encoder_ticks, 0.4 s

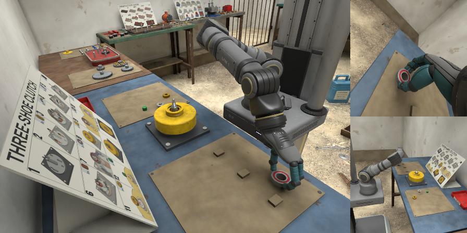R joints 28 56 88 108 -58 41 1, 384 327 19, 0 0 -100, 26 97 0, 37, tips 13 15 105, 20 64 106, 5 64 105. Torso joints 368. Base. Camera 731 495 405, -39 -75 -54, -86 51 -8
2367,2681,3048,3277,1388,2516,2060,37,13,15,105,20,64,106,5,64,105,368,0,0,2048

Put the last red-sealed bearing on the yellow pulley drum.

2531,2694,3170,3298,1439,2606,2000,21,14,29,102,19,55,104,5,55,103,368,0,0,2048
